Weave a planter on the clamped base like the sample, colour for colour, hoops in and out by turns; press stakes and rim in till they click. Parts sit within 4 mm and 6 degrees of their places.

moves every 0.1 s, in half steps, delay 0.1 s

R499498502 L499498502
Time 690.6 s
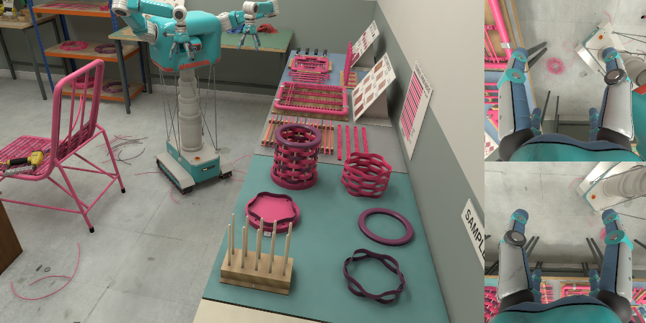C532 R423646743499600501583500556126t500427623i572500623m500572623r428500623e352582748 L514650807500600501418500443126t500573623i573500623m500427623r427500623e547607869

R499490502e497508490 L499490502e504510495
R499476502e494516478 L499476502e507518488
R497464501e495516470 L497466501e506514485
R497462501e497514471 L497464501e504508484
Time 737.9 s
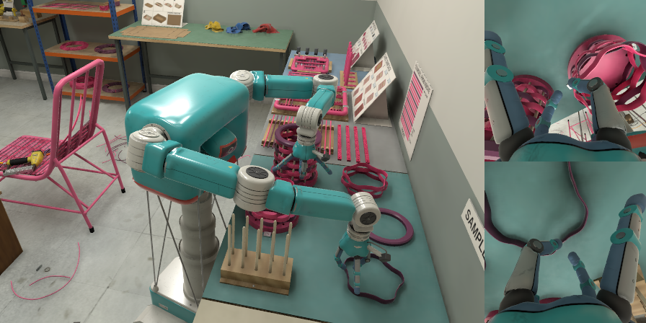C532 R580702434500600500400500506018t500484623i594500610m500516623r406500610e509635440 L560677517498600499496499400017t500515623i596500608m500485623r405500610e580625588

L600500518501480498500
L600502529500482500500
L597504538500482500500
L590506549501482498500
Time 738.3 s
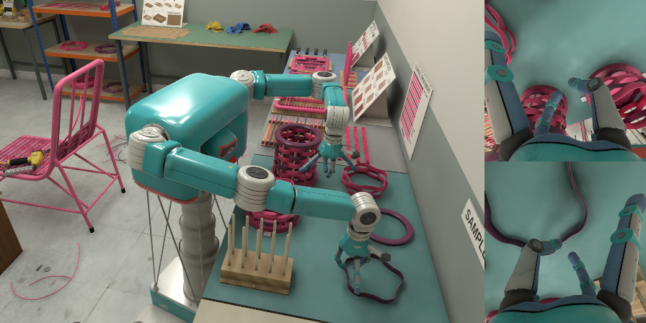C532 R580702434500600500400500506018t500484623i594500610m500516623r406500610e509635440 L582678522498600499510499401017t500515623i596500608m500485623r405500610e580625595

L584508559501482498500
L578510570501482498500
L570512577501482498500
L562516583501480498500
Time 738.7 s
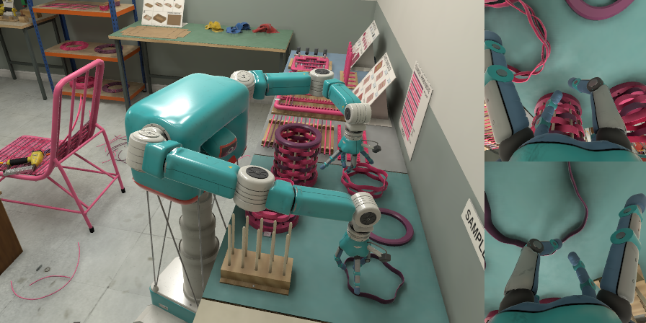C532 R580702434500600500400500506018t500484623i594500610m500516623r406500610e509635440 L600680535499600500524500403017t500515623i596500608m500485623r405500610e579626605

L553518588500480500500
L545522593500482500500
L535526589501482498500
L526532581501484498500
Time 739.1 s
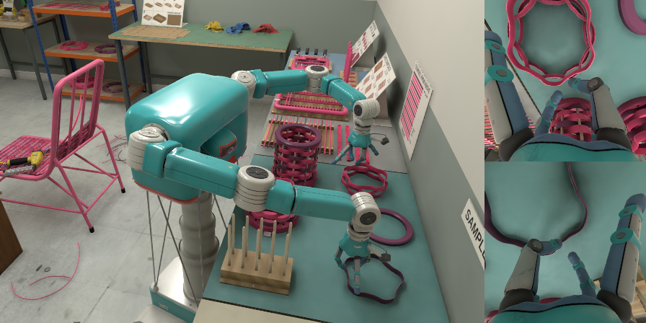C532 R580702434500600500400500506018t500484623i594500610m500516623r406500610e509635440 L612685555499600500538500407017t500515623i596500608m500485623r405500610e575627618

L518532563501488498500
L508526540500490500500e493500519
L503518519500494500500
L500506506
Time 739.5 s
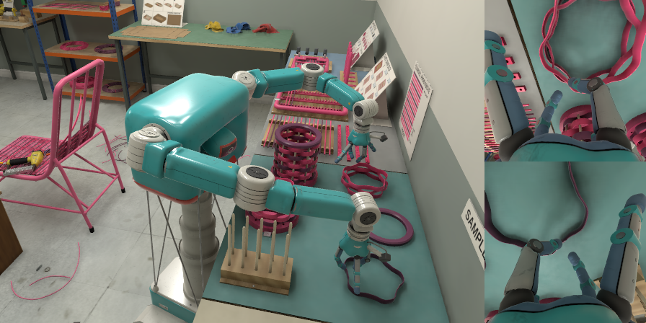C532 R580702434500600500400500506018t500484623i594500610m500516623r406500610e509635440 L615692566500600500546500411017t500515623i596500608m500485623r405500610e573627623

hold
hold
hold
L497508501
